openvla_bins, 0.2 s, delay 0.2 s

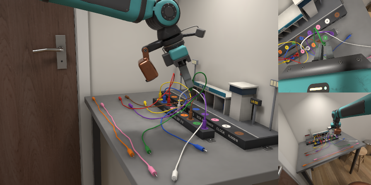R 154 -29 849, 39 89 24, 3 25 -97, 10. Camera 342, 1 -97 -25

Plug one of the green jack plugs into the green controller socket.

129 128 128 128 128 126 1
